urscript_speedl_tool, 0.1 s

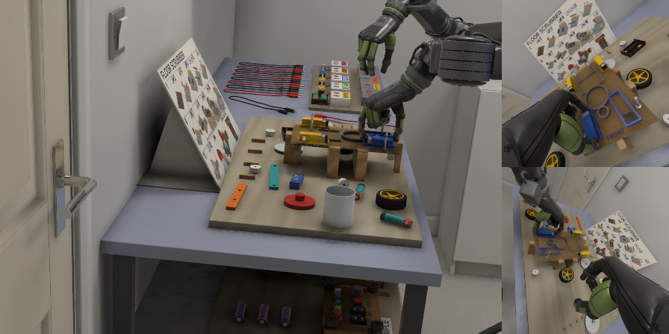R 350 410 1961, 0 100 0, -78 0 -63, 37, tips 15 21 124, 24 73 125, 6 73 125, -10 40 66, -22 39 60. L 331 514 1716, 2 100 3, 100 -1 -7, 40, tips 16 -9 125, 15 -85 125, 6 -45 63, -10 -42 56, -22 -42 51. Base. Camera 1453, 2 34 94, 100 -6 0

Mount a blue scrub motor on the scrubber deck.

speedl(in_tool([0.000, 0.000, 0.000, 0.00, 0.00, 0.00]), a=5) # right
rq_move(157) # right
set_thumb([0.000, 0.000, 0.000]) # right
set_index([0.000, 0.000, 0.000]) # right
set_middle([0.000, 0.000, 0.000]) # right
set_ring([0.000, 0.000, 0.000]) # right
set_little([0.000, 0.000, 0.000]) # right
speedl(in_tool([0.000, 0.000, 0.000, 0.00, 0.00, 0.00]), a=5) # left
rq_move(188) # left
set_thumb([-0.013, 0.050, 0.005]) # left
set_index([-0.005, -0.040, 0.017]) # left
set_middle([0.000, 0.000, 0.000]) # left
set_ring([0.000, 0.000, 0.000]) # left
set_little([0.000, 0.000, 0.000]) # left
set_base([0.000, 0.000, 0.00])
